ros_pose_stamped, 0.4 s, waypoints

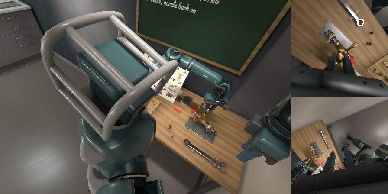R 358 -160 505, 1 0 -100, -80 -60 0, 28. L 555 188 208, -1 0 -100, -96 27 1, 23. Base. Camera 53 -253 850, 15 66 -73, 99 -15 7
right_pose: {position: {x: 0.3584, y: -0.1598, z: 0.5046}, orientation: {x: -0.893, y: 0.450, z: -0.004, w: 0.000}}
right_gripper: {position: 0.0278}
left_pose: {position: {x: 0.5552, y: 0.1876, z: 0.2078}, orientation: {x: 0.606, y: -0.796, z: -0.002, w: 0.002}}
left_gripper: {position: 0.0232}
base: {forward: 0.0000, left: 0.0000, turn_left: 0.000}

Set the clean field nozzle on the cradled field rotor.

right_pose: {position: {x: 0.3581, y: -0.1600, z: 0.5047}, orientation: {x: -0.893, y: 0.450, z: -0.004, w: 0.000}}
left_pose: {position: {x: 0.5528, y: 0.1895, z: 0.2025}, orientation: {x: 0.606, y: -0.795, z: -0.004, w: 0.001}}
left_gripper: {position: 0.0003}
base: {forward: 0.0000, left: -0.0003, turn_left: 0.000}
